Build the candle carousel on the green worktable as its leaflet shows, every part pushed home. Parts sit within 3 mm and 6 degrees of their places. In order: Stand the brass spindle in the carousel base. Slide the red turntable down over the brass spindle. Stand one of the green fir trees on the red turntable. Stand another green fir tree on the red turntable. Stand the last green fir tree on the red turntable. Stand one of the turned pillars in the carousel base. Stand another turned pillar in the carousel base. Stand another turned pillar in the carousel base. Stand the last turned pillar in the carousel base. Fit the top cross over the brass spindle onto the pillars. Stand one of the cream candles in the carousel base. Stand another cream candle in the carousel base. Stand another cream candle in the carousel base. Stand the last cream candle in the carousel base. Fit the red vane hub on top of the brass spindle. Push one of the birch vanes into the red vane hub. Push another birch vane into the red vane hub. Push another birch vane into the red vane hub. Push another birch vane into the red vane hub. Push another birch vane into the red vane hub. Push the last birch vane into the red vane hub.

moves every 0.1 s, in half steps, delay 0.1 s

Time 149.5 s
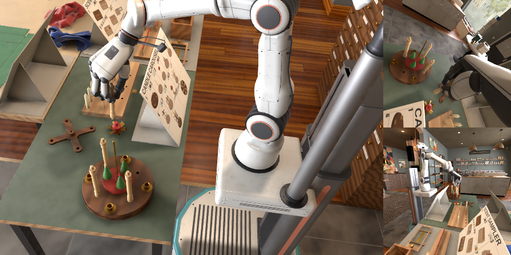C548 R452703460495600505433501425001t523557676i531579675m505581673r486557593l469556585e558604443

R575532422502474496500
R569534421501470494500
R560534415497468492500
R548536412493468490500
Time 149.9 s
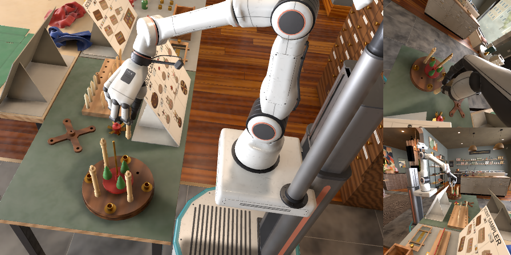C548 R466709445496600508448504415001t523557676i531579675m505581673r486557593l469556585e569602437

R533544415489472488500
R519552427489476488500
R509554457491486491500
R504548482
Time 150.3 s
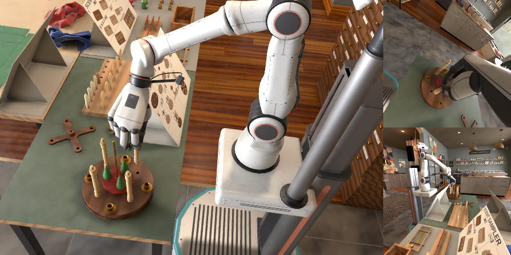C548 R474720426502600503468503405001t523557676i531579675m505581673r486557593l469556585e565602437

R503528498
R503510500497500500500
hold
hold
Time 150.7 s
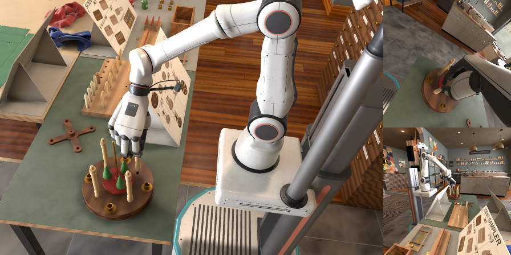C548 R474725425503600501469502405001t523557676i531579675m505581673r486557593l469556585e560603438

hold
hold
R500500503
hold
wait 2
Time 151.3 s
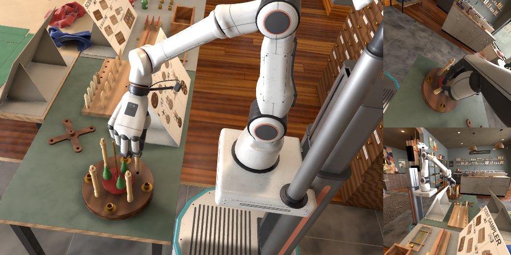C548 R474725425503600500469502405001t523557676i531579675m505581673r486557593l469556585e559603438

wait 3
R500508500
R500518500
R502514499
hold
R503498500
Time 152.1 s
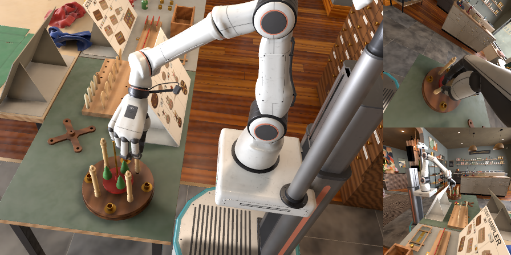C548 R474728425504600501469502405001t523557676i531579675m505581673r486557593l469556585e558603439

hold
hold
R499504498
R499508498
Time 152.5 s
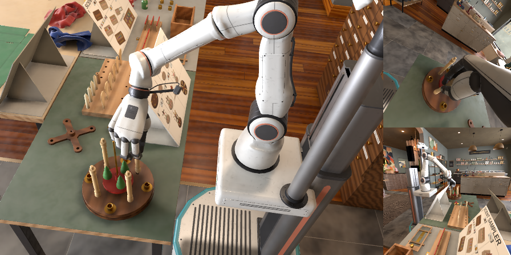C548 R474728425503600501469502405001t523557676i531579675m505581673r486557593l469556585e558603439

R500510500
R503510500
R503508500
hold
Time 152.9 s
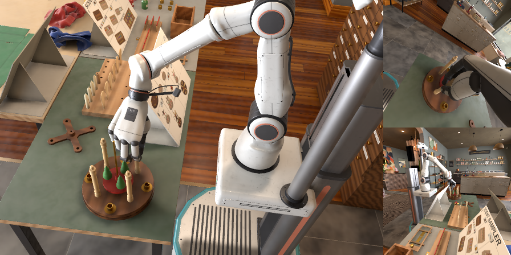C548 R474731424503600501469502405001t523557676i531579675m505581673r486557593l469556585e556604439

hold
hold
R501506502
R501514502
hold
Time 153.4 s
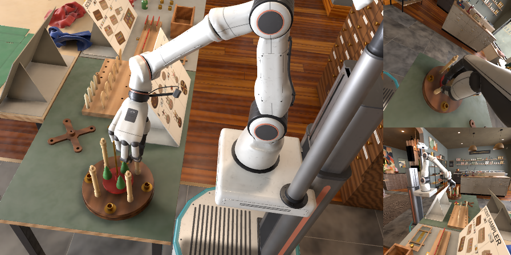C548 R474732425503600501469502405001t523557676i531579675m505581673r486557593l469556585e556604439

hold
Ri499495498
Rm500496499
Rt499507498i499496499m500497499
Rt500502500i500499500m500499500
R502500499t500499500i500501500m500501500
Rt500499500i500502500
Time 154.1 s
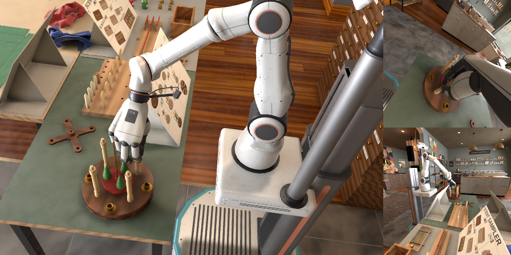C548 R474732424503600500469501405002t523556676i530579675m505581673r486557593l469556585e555604439

Rt500498499i500503500m500502500
Rt500498500i500503500m500502500
R501494502t500492500i501507501m500508501
R501476502t499483501i502515502m502516503
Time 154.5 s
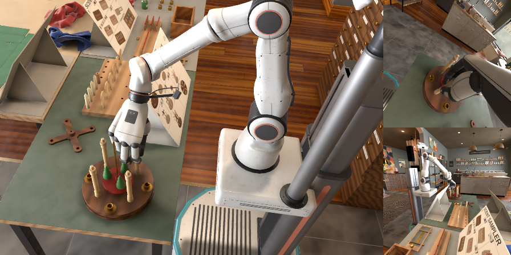C548 R474733424503600500469501405007t523554676i530582675m505583673r486557593l469556585e555604439

R501454502t498483500i502515502m503516503
R500428500i502510502m503509503
R501412504t499495500i501502501
R504408519500502500500m501498501
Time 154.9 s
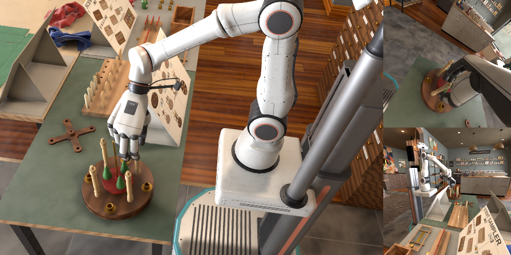C548 R474721424503600501469501405042t522536676i533599678m508600677r486557593l469556585e561603438

R505418538500504500500
R485456562502512499500
R461498580502518499500
R434524577500520497500
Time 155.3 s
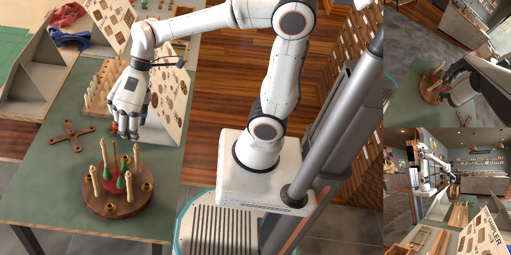C548 R472707434501600501463501407041t521535676i533598678m509598678r486557593l469556585e568602437

R417532562499520498500i501501500
R408538551500520500500
R408542546501518502500
R410544542502518503500
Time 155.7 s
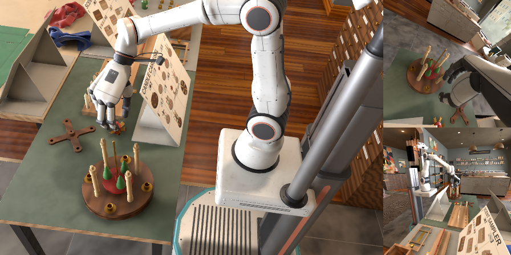C548 R456713446504600499451501413042t521535676i534598678m509598678r486557593l469556585e552605444

R410546542502516503500
R411548541503516505500
R411550541503516505500
R413548540502516506500
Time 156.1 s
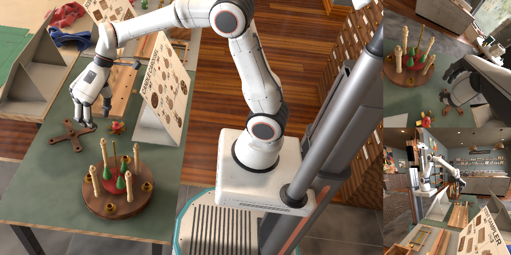C548 R434725456504600500440502420042t521535676i534598678m509598678r486557593l469556585e534613451

R414550542503518508500
R414552542503520508500
R418554537502520506500
R427560532502520506500
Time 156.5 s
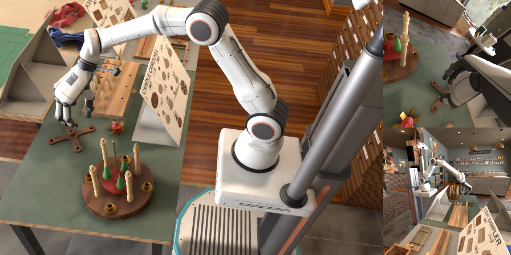C548 R415736465503600500430502429042t521535676i534598678m509598678r486557593l469556585e520624457

R441564527502518506500
R464560518502512506500
R485550506
R498530501
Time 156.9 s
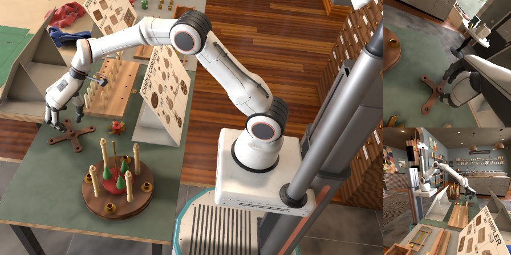C548 R404747470502600500423501436042t521535676i534598678m509598678r486557593l469556585e510636461

R502510499
hold
hold
hold
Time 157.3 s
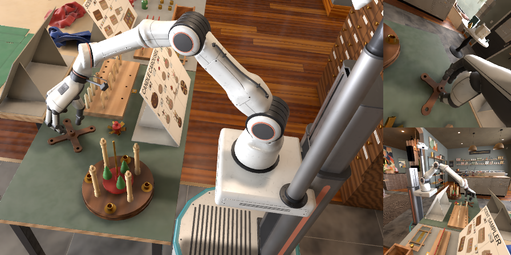C548 R403751470500600500423500437042t521535676i534598678m509598678r486557593l469556585e509637461

hold
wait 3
R502514499
R500530497
R500540497498500501500
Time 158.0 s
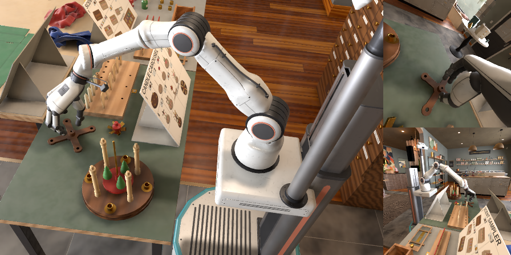C548 R403752470500600501422500437042t521535676i534598678m509598678r486557593l469556585e509637461

R499534498
R502520499
R502504499
hold
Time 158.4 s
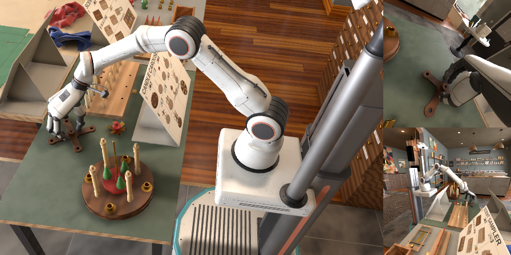C548 R403759470500600500423500437042t521535676i534598678m509598678r486557593l469556585e506641462

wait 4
Rt500498500i498497500m498497500
Rt501505501i498496500m498494498
Rt499503501i498496499m498494498
Ri499495499m499494498
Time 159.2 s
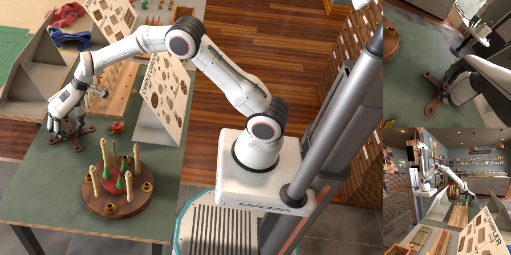C548 R403759470500600500423500437039t521535677i532596678m507595677r486557593l469556585e506641462

Ri499495499m499495498
Rm499495499
Ri500496500m499495499
Ri500496500m500496499
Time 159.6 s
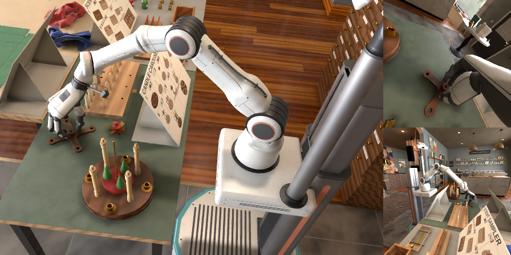C548 R403759470500600500422500437031t521536678i531590677m506587675r486557593l469556585e506641462

Ri500496499m500495499
Ri499495499m501495499
Ri499495499m500496499
Rm500495498
Rm500496498
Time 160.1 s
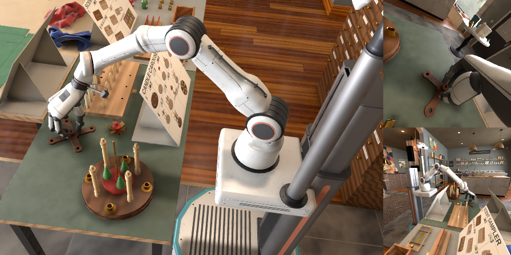C548 R403759470500600500422500437026t521536678i531585676m506582674r486557593l469556585e506641462

R503498500t500501500i500499500m500499500
R503494500t500499500i500502500m500502501
Rt500498500i500503500m500504501
Rt500497500i500505500m500507501
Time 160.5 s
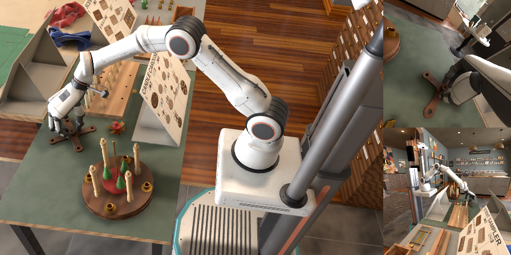C548 R403759470500600500423500437024t520536678i530584676m505580673r486557593l469556585e506640462

Rt501498499i502509501m501512502
Rt501500499i502509501m502511503
Ri502507501m503508502
Rt500501500m502504502
